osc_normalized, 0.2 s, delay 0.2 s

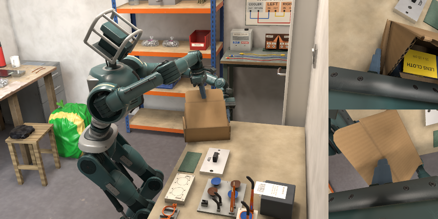R 461 86 204, 20 -3 -98, -19 -98 -1, 0. L 576 82 66, 11 -72 -68, -99 -16 0, 13. Base. Camera 542 -1665 940, -15 90 -42, 99 14 -6

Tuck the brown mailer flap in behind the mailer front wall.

[0.017, 0.004, 0.011, 0.000, 0.000, 0.000, 0.94, 0.001, 0.045, 0.001, -0.005, 0.000, 0.112, 0.83, 0.000, 0.000, 0.000]
